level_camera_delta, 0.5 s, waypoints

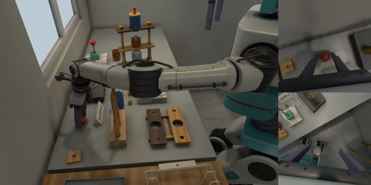R 345 348 1016, 0 100 0, 55 0 84, 128. L -273 614 644, -21 98 1, 6 0 100, 62. Base. Camera 636, -2 60 80, 100 4 0

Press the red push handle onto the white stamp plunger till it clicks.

R500500500 L500501500500500500466 B500500500
